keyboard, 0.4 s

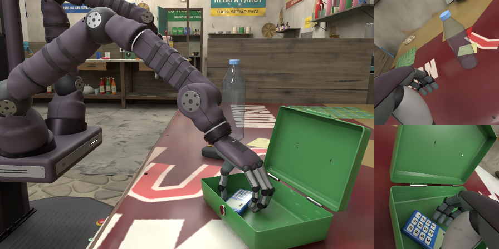R 125 329 680, 0 100 0, 87 0 -50, 65, tips 16 0 140, 21 80 141, 4 79 141, -12 80 136, -27 79 121. L -76 103 1416, 0 100 0, -100 0 -9, 96, tips 15 13 140, 21 -98 141, 4 -98 140, -12 -98 136, -27 -101 121. Camera 348, 0 22 98, 100 0 0

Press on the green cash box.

R> d1 r21 x1 thumb 0 1 0 little 0 2 -1
